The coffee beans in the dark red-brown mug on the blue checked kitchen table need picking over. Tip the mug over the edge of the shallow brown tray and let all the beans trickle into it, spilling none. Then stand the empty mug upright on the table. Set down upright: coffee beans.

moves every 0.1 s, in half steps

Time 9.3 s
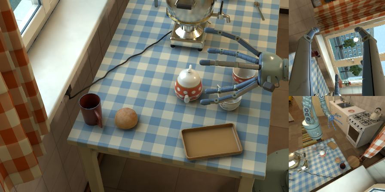C548 R537717465403510520516464592182t500400692i595469692m559581692r441581692l405469692e630660450

hold
R493504501t500506500i494502500m497495500r503495500l506502500
R483510505t500512500i489504500m493491500r507491500l511504500
R467518509496500499500t500511500i489504500m493491500r507491500l511504500
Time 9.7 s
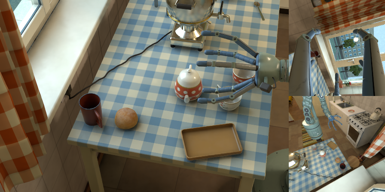C548 R534718465403510520516465592169t500409692i586472692m553574692r447573692l414472692e629661449

R455524511493502496500t500509500i492503500m495493500r505493500l508503500
R439530518490502496500
R428536523487502493500t500498501i495502501m497495501r503495501l505502501
R419540531485502493500t500510502i476508502m485480502r515480502l524508502
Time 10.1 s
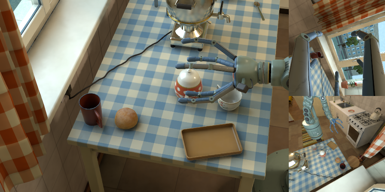C548 R521725470404515522517471594156t500413692i579474692m549567692r451567692l421474692e618665451

R415542536483502491500t500500499i500500499m500500499r500500499l500500499e426518527
R415544541482502490500t500508500i493502500m495494500r505494500l507502500
R414540547482502490500t500496498i514496498m508511498r492511498l486496498
R417540553482502490500
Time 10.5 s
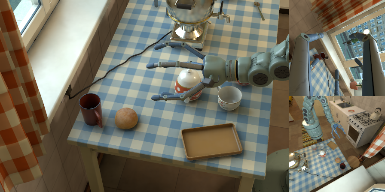C548 R502735479406524522518482597146t500419692i575476692m546563692r454563692l425476692e601668458

R419540557482502490500t500496499
R420538558479502490500
R424538563479504490500
R427536565479504490500
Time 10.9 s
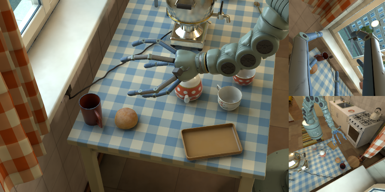C548 R486744492408533522521495598155t500416691i580474691m549568691r451568691l420474691e584671472

R428538567478502488500
R431540573475502488500
R432540574475504488500
R435544571475504488500
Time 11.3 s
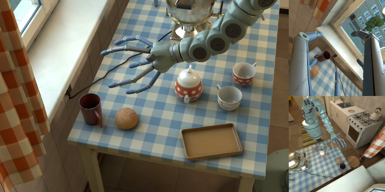C548 R471753507412544518525510596155t500416691i580474691m549568691r451568691l420474691e571674491

R438548571473504487500
R442552567475504488500
R447556560479502490500
R454558545485502493500
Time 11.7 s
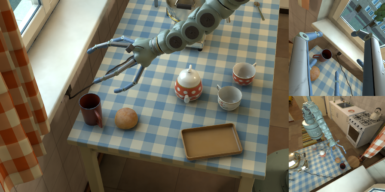C548 R460766520417554513530523593155t500416691i580474691m549568691r451568691l420474691e560682508

R463550531492502497500
R476542515496500499500
R483530505
R491520503
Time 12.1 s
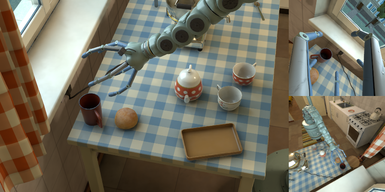C548 R455775523418556512531525592155t500416691i580474691m549568691r451568691l420474691e556692513

R496506499499500501500
R499498499
hold
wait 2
R500502500
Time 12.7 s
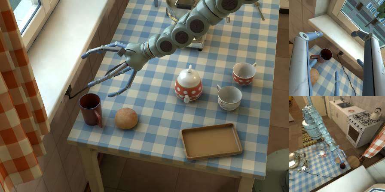C548 R455775523418555512530526592155t500416691i580474691m549568691r451568691l420474691e555693513

R500510500e500510500
R500524500e497524500
R500538500e500538500
R500550500e500548500
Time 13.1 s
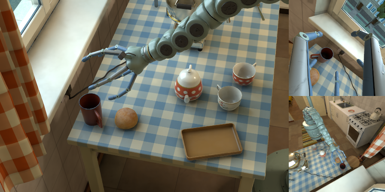C548 R455780523418555512531526592155t500416691i580474691m549568691r451568691l420474691e555698513

R499548499e497548500
R500544500e500544500
R501544501e501544501
R500544500e500544500
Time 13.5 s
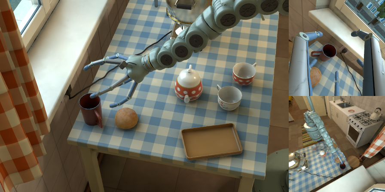C548 R455790523418555512530526592155t500416691i580474691m549568691r451568691l420474691e555708513

R500542500e499542501
R501542499e500542500
R500538503e500538500
R499528499e501530501
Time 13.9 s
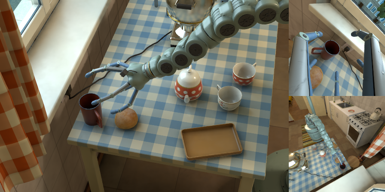C548 R455799523417555512530526592155t500416691i580474691m549568691r451568691l420474691e555716513

R501514499
hold
R499498499
hold
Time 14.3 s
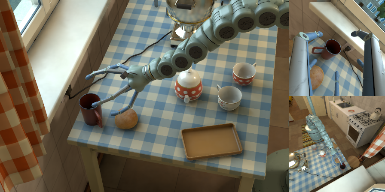C548 R455800523418555512530526592155t500416691i580474691m549568691r451568691l420474691e555718513

R500502500
R500502497
R496512501
R489522503
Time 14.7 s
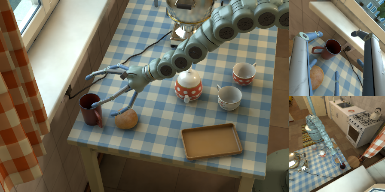C548 R454801523418555512530526592155t500416691i580474691m549568691r451568691l420474691e555719513

R484534504
R482542501
R477540503
R473530501
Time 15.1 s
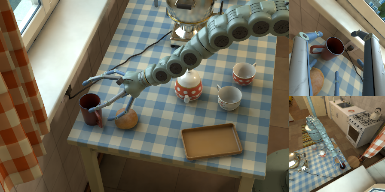C548 R450809524418556512531526592155t500416691i580474691m549568691r451568691l420474691e552728513

R476524498
R473512495501500504500
R480506494501500507500
R486502497501500510500
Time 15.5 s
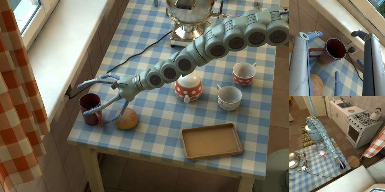C548 R445812523417554512530526592155t500416691i580474691m549568691r451568691l420474691e550736511

R490498496501500513500
R493498496501500513500
R493498498501500513500
R494498497503500511500
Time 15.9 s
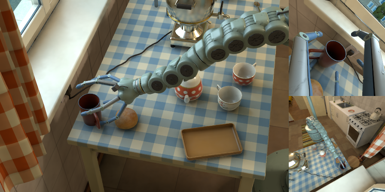C548 R443812523412546513528527592155t500416691i580474691m549568691r451568691l420474691e551739512

R494500494503500511500
R496500496501500510500
R496502499501500510500
R493502496500500511500
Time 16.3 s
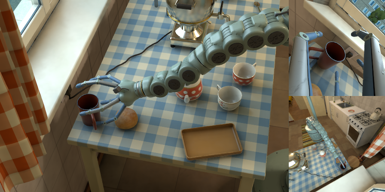C548 R442811522409540513526528592155t500416691i580474691m549568691r451568691l420474691e551743511

R492504494501498510500
R492502497501498510500
R487502496500500508500
R486508494500500506500
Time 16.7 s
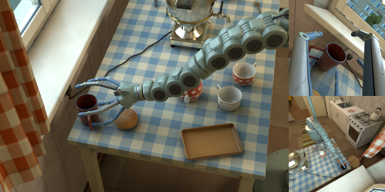C548 R439811521407533513523529593155t500416691i580474691m549568691r451568691l420474691e551748511

R494514494
R504518499
R504510499
hold
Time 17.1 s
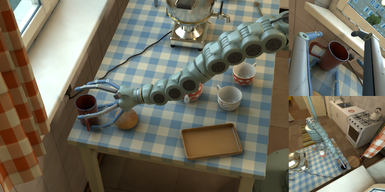C548 R439814520406532513523530593155t500416691i580474691m549568691r451568691l420474691e551752511

hold
hold
hold
Rt500516503i485505502m491487502r509487502l515505502
Rt500520503i482506502m489485502r511485502l518506502
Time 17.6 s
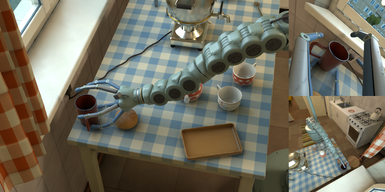C548 R439814520406532513523530593139t500425693i573476693m545561693r455561693l427476693e551752511

Rt500520503i482506502m489485502r511485502l518506502
Rt500520501i485505500m489485500r509488500l515505500
Rt500520500i489504499m489485500r507490499l512504499
Rt500520500i491503499m489485500r506492499l509503499
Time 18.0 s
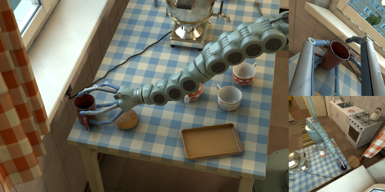C548 R439814520406532513523530593093t500452695i554483693m530542693r466547693l445482693e551752511

Rt500516498i494502498m490487499r507491498l511504498
Rt500516497m491487499r508490498l513504498
Rt500519496m490486498r509488498l514505498
Rt500523495m490486497r511485498l517505498
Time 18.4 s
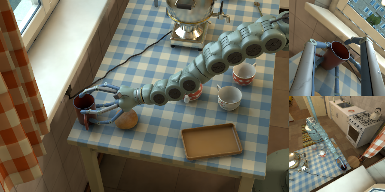C548 R439814520406532513523529593085t500457694i549484691m527537694r467546692l448483692e551752511

Rt500523495l517506498
Rt500523495
Rt500485499i515495500m508511500r492511500l486496500
Rt500480500i517494500m511515500r489515499l483494499
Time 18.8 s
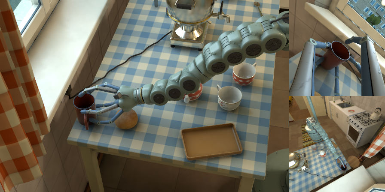C548 R439814520406532513523529593093t500453694i556482691m529540694r464549692l445482692e551752511

Rt500480500i517494499m511515500l483494499
Rt500480499i513496500m511515499r490514498l483494498
Rt500480498i510497500m511515498r494508500l490497500
Rt500483498i507498500m510514498l493498500
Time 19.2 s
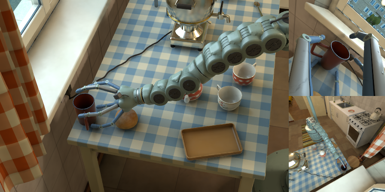C548 R439814520406532513523530593144t500423693i573476691m545561693r452567691l424475691e551752511

Rt500489499i507498500m508510499r497504501l496499501
Rt500493499i506498500m504506499l495498500
Rt500494500i506498501l495498501
hold
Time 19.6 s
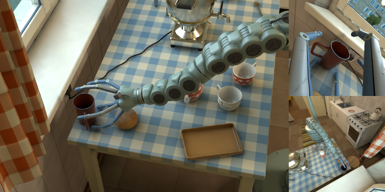C548 R439814520406532513523530593160t500413692i581474692m550569692r449570692l418474691e551752511

Rt500499500i502499500
Rt500502500
hold
hold
R499500501500496500500
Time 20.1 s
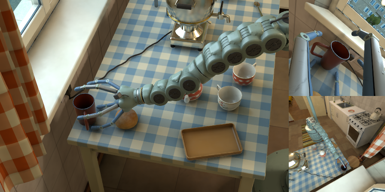C548 R439814520406532513523530593160t500414692i582473692m550569691r449570692l418473692e551752511

R497500503500492500500
R494500506500486500500
R493502504501482501500
R491502506500476500500
